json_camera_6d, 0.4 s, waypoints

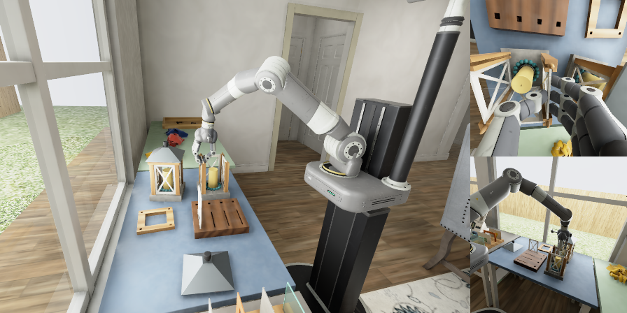R -171 13 1204, -20 91 36, -95 -8 -31, 0, tips 0 -13 176, 30 10 179, 0 10 178, -30 10 179. Base. Camera 665, 6 -93 -36
{"arm": {"position": [-0.171, 0.013, 1.204], "rotation": [0.249, 0.402, -0.881, -0.948, -0.083, -0.306], "gripper": 0.000, "thumb": [0.000, -0.013, 0.176], "index": [0.030, 0.010, 0.179], "middle": [0.000, 0.010, 0.178], "ring": [-0.030, 0.010, 0.179]}, "base": [0.000, 0.000, 0.000]}

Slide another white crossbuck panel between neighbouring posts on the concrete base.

{"arm": {"position": [-0.169, -0.016, 1.190], "rotation": [0.248, 0.412, -0.877, -0.946, -0.092, -0.311], "gripper": 0.006, "thumb": [0.000, -0.017, 0.176], "index": [0.030, 0.014, 0.179], "middle": [0.000, 0.014, 0.178], "ring": [-0.030, 0.014, 0.179]}, "base": [0.000, 0.000, 0.000]}
